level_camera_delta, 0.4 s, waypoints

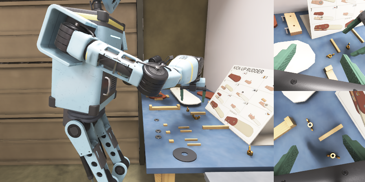R 296 254 878, 12 94 32, 94 1 -35, 97. L 264 181 1046, 68 56 -46, -56 0 -83, 97. Base. Camera 348, 0 23 97, 100 2 0

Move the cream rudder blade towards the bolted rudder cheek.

R499500500500500500500 L499500500500500500500 B518545565
